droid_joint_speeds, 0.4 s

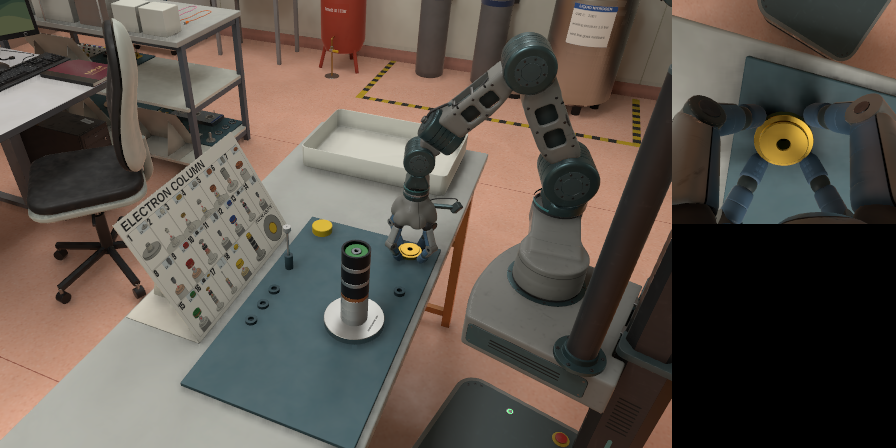R joints 73 -101 21 126 0 33 -46, 387 -12 28, 0 0 -100, 28 96 0, 55, tips 0 -37 157, 39 0 157, 0 37 157, -38 0 157. Torso joints 566. Camera -106 949 890, 48 -64 -59, -80 -60 0

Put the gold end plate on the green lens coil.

[0.00, 0.00, 0.00, 0.00, 0.00, 0.00, 0.00, 0.72, 0.000, 0.008, -0.002, -0.020, 0.000, -0.003, 0.000, -0.017, -0.004, 0.019, 0.000, -0.004, 0.000]
